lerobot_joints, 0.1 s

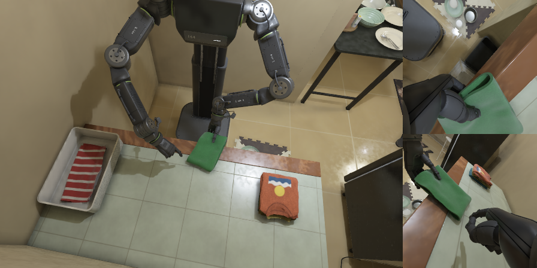R joints 76 25 -108 64 120 -36 -52, 582 -75 942, -1 -2 -100, 31 95 -3, 0, tips 28 66 79, 24 92 102, 4 34 54, -9 31 50, -19 31 46. L joints 56 34 -115 106 0 -65 -74, 453 114 878, 97 -11 -23, 23 -2 97, 9, tips 14 -27 106, 17 -49 106, 4 -48 105, -10 -57 102, -26 -92 83. Torso joints 875. Base. Camera 957 122 1909, -46 -7 -89, -18 98 2
{"right_j1.pos": 75.9, "right_j2.pos": 25.1, "right_j3.pos": -107.9, "right_j4.pos": 63.7, "right_j5.pos": 119.5, "right_j6.pos": -35.7, "right_j7.pos": -52.0, "right_grip.pos": 0, "right_thumb_x.pos": 27.9, "right_thumb_y.pos": 65.8, "right_thumb_z.pos": 79.2, "right_index_x.pos": 24.1, "right_index_y.pos": 92.4, "right_index_z.pos": 101.9, "right_middle_x.pos": 4.5, "right_middle_y.pos": 33.7, "right_middle_z.pos": 54.0, "right_ring_x.pos": -8.5, "right_ring_y.pos": 31.4, "right_ring_z.pos": 49.7, "right_little_x.pos": -18.8, "right_little_y.pos": 31.2, "right_little_z.pos": 45.6, "left_j1.pos": 56.0, "left_j2.pos": 34.5, "left_j3.pos": -115.5, "left_j4.pos": 106.3, "left_j5.pos": -0.3, "left_j6.pos": -64.8, "left_j7.pos": -73.9, "left_grip.pos": 11, "left_thumb_x.pos": 13.8, "left_thumb_y.pos": -26.6, "left_thumb_z.pos": 105.7, "left_index_x.pos": 17.4, "left_index_y.pos": -49.2, "left_index_z.pos": 106.0, "left_middle_x.pos": 3.7, "left_middle_y.pos": -47.6, "left_middle_z.pos": 105.5, "left_ring_x.pos": -10.3, "left_ring_y.pos": -56.9, "left_ring_z.pos": 102.3, "left_little_x.pos": -25.6, "left_little_y.pos": -91.6, "left_little_z.pos": 83.3, "t1.pos": 875.3, "forward.pos": 0.0, "left.pos": 0.0, "turn_left.pos": 0.0}

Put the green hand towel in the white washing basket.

{"right_j1.pos": 75.8, "right_j2.pos": 25.0, "right_j3.pos": -107.9, "right_j4.pos": 63.7, "right_j5.pos": 119.5, "right_j6.pos": -35.7, "right_j7.pos": -52.1, "right_grip.pos": 0, "right_thumb_x.pos": 27.5, "right_thumb_y.pos": 66.3, "right_thumb_z.pos": 79.5, "right_index_x.pos": 24.0, "right_index_y.pos": 91.9, "right_index_z.pos": 101.9, "right_middle_x.pos": 4.4, "right_middle_y.pos": 33.7, "right_middle_z.pos": 54.0, "right_ring_x.pos": -8.6, "right_ring_y.pos": 31.5, "right_ring_z.pos": 49.6, "right_little_x.pos": -18.6, "right_little_y.pos": 31.2, "right_little_z.pos": 45.6, "left_j1.pos": 58.7, "left_j2.pos": 34.7, "left_j3.pos": -115.1, "left_j4.pos": 108.6, "left_j5.pos": 5.2, "left_j6.pos": -65.8, "left_j7.pos": -76.0, "left_grip.pos": 0, "left_thumb_x.pos": 14.5, "left_thumb_y.pos": -35.8, "left_thumb_z.pos": 103.2, "left_index_x.pos": 17.2, "left_index_y.pos": -45.9, "left_index_z.pos": 105.1, "left_middle_x.pos": 3.8, "left_middle_y.pos": -45.3, "left_middle_z.pos": 104.7, "left_ring_x.pos": -10.3, "left_ring_y.pos": -56.6, "left_ring_z.pos": 102.3, "left_little_x.pos": -25.8, "left_little_y.pos": -91.5, "left_little_z.pos": 83.0, "t1.pos": 875.7, "forward.pos": 0.1, "left.pos": 0.0, "turn_left.pos": 0.0}
